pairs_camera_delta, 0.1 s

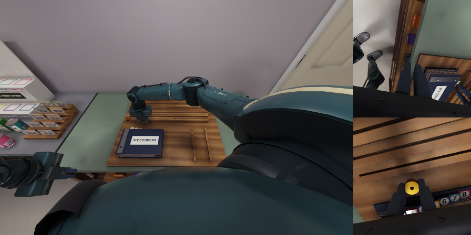R -193 29 722, 0 66 75, 100 0 0, 23. L -378 200 431, 9 43 90, 0 -90 43, 7. Base. Head -35 49. Camera 609, 0 -66 -75

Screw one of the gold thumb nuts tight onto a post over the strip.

R: position x=-2 y=-18 z=-27 rotation rx=+0.0 ry=-1.0 rz=-1.1 grip=-8 | L: position x=+0 y=+0 z=+0 grip=+1 | base forward=+0 left=+0 turn_left=+0.0
